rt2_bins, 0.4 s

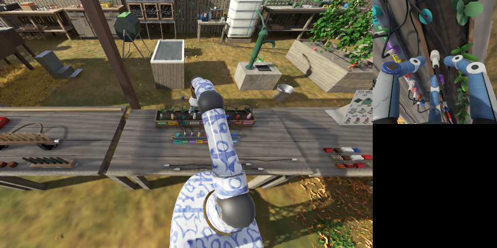R 667 84 160, 1 0 -100, 75 -66 1, 40, tips 0 -28 147, 24 14 147, -24 14 147. Base. Head 0 51. Camera 16 151 825, 63 0 -78, 0 -100 0

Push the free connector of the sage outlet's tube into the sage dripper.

0 129 128 127 128 128 128 212 128 133 128 123 125 128 132 125 128 128 128 128 128 128
